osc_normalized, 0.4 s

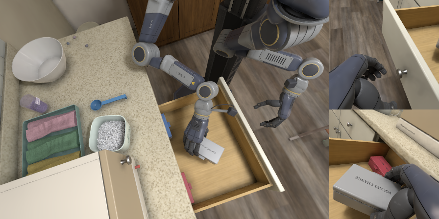R 388 236 105, 15 30 -94, 95 23 22, 68, tips 15 6 124, 22 89 125, 4 89 125, -12 89 121, -28 85 109. L 114 335 102, 43 -46 -78, -43 -86 27, 61, tips 15 -9 124, 21 -85 125, 4 -84 125, -12 -85 122, -27 -87 109. Camera 516 264 818, -18 -33 -93, -71 70 -11

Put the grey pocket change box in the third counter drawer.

[0.004, -0.004, -0.305, 0.000, 0.000, 0.000, -0.11, 0.000, 0.000, 0.000, 0.000, 0.000, 0.000, 0.000, 0.000, 0.000, 0.000, 0.000, 0.000, 0.000, 0.000, 0.000, 0.000, 0.000, 0.000, 0.000, 0.000, 0.000, -0.26, 0.000, 0.000, 0.000, 0.000, 0.000, 0.000, 0.000, 0.000, 0.000, 0.000, 0.000, 0.000, 0.000, 0.000, 0.000]
